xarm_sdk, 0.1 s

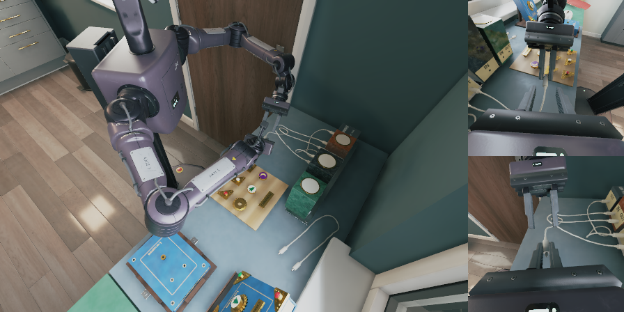R 476 2 111, 21 79 -57, 96 -26 0, 12. L 488 57 128, -21 -79 -57, -97 26 0, 40. Base. Camera 448 -638 835, -9 59 -80, 99 16 0
right.set_servo_cartesian([475.5, 1.9, 111.0, -179.7, -54.9, 74.4])
right.set_gripper_position(90)
left.set_servo_cartesian([488.4, 56.6, 127.7, -179.8, -54.9, -105.2])
left.set_gripper_position(311)
base.move(0.0, 0.0, 0.0)

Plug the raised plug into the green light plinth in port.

right.set_servo_cartesian([475.6, 2.3, 110.7, -179.6, -54.9, 74.2])
right.set_gripper_position(4)
left.set_servo_cartesian([487.6, 53.3, 126.9, -179.7, -54.9, -105.1])
base.move(-0.1, 0.0, 0.0)
